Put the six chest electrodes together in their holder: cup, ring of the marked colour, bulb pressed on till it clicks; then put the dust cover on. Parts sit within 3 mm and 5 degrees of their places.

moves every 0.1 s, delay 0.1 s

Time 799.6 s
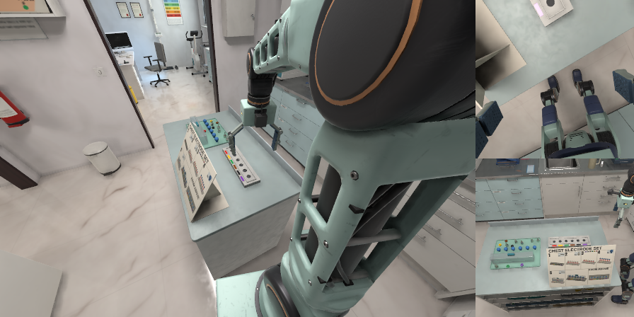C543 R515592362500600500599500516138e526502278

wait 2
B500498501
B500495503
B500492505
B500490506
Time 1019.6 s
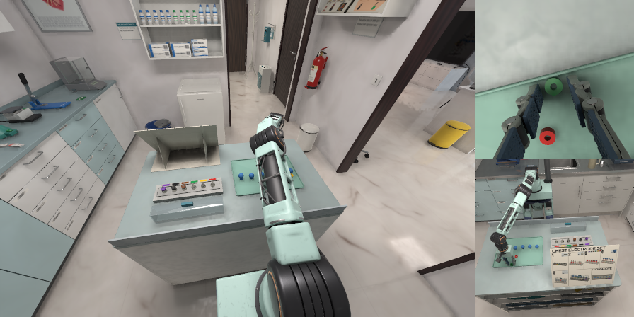C543 R547670439499600509599500515037e525577352

hold
R500500500
hold
hold
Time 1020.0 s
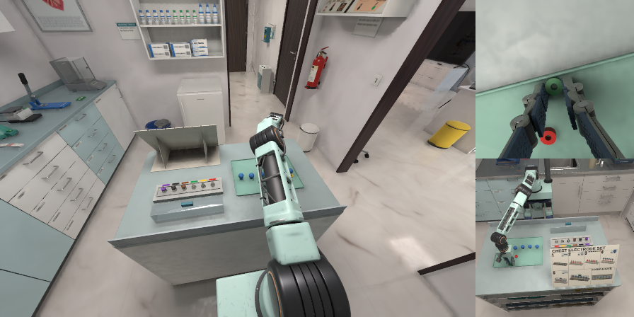C543 R547670439499600509599500515021e525577352

hold
R500500500500500500494
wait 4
R498489499
R493478496500499500500
R479474488500496500500
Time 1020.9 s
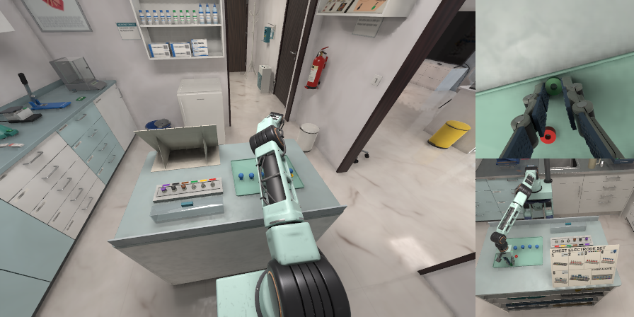C543 R547668439499600509599500515020e524576351

R465479480500492500500e464465486
R456484476499487499500
R455489474498483499500
R454492473498481499500
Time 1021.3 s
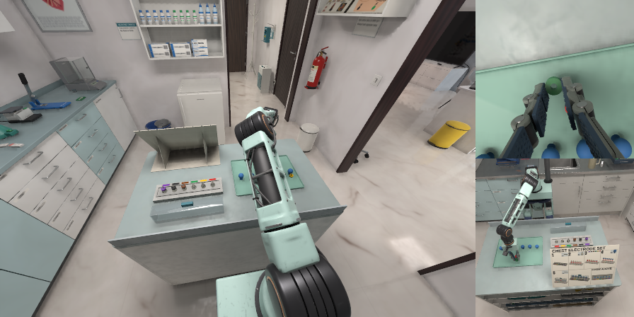C543 R534659432498599510596500526020e512561346

R454492473499481500500
R454492474499481500500
R454493474498481500500e477482480
R454493474498481500500e477485480
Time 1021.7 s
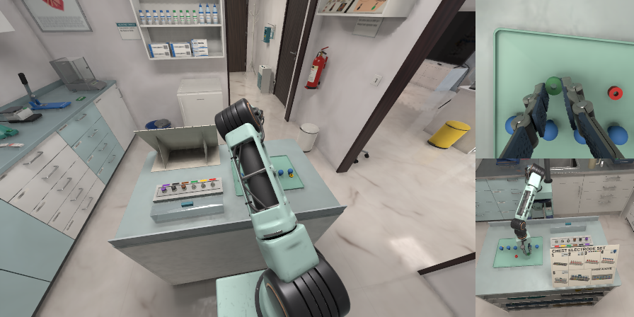C543 R514655420496600508585499553020e500549337

R453493474499481500500
R454492474499482500500
R455492474499481500500
R454492474500481500500
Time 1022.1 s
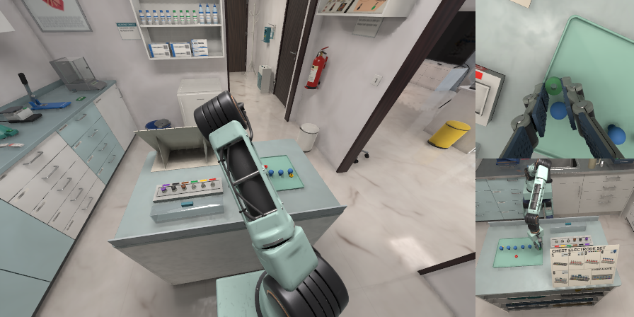C543 R494652409495600506567499574020e491542328

R454493474500481500500
R453493473499481501500e486490481
R454493474499482501500
R454493474500481501500
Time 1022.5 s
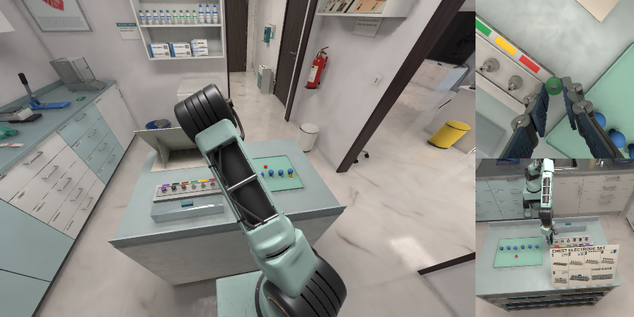C543 R474649397493600504543499590020e485536319

R454493474500482501500
R454494474500484501500
R455496475500487501500
R465500480500492500500e487502487
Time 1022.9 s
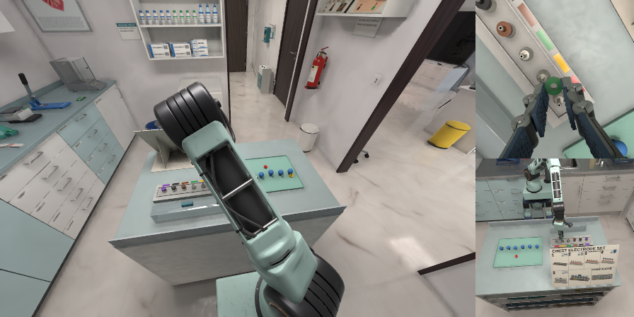C543 R454646385491600502517499598020e481533311

R479504488
R490505494
R497502499500500501500
R500500500
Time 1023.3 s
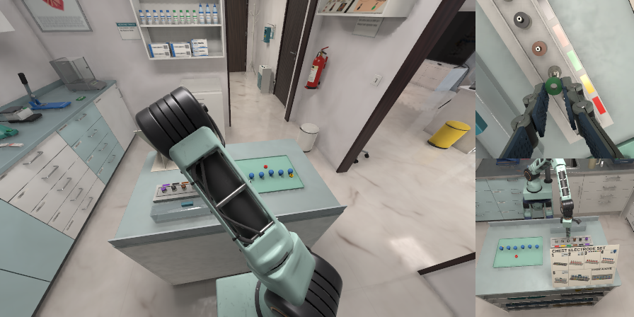C543 R443647379492600502510499599020e477533308

hold
R500501500
R500508500500500499500
R500516500
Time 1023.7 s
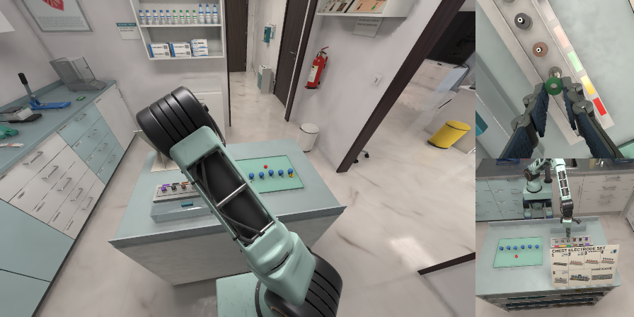C543 R443647379491600502510499599020e477533308

R500518500
R501515500
R501511500500500500500
R500509500
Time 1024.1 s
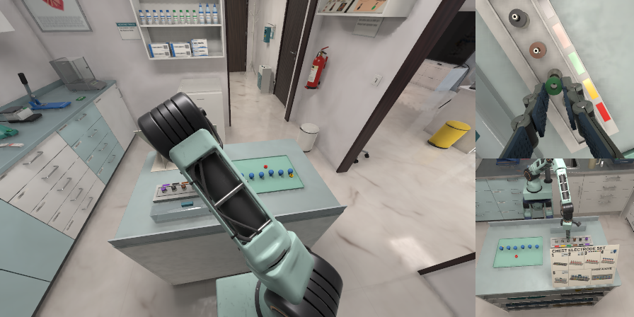C543 R443654379492600502510499599020e475536310

R499509500
R500510500
R500510500
R500509500
